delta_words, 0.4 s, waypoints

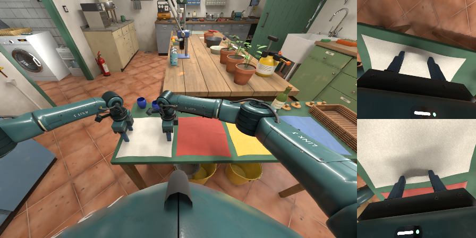R -47 484 381, 0 100 0, -2 0 100, 60. L -255 485 378, 0 100 0, -1 0 100, 60. Base. Head 0 45. Camera 1298, 0 71 71, 100 0 0

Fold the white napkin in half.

R down 4 away 1 tipaway 0 close 15 L left 1 down 4 tipaway 0 close 7 B500500500 E501499
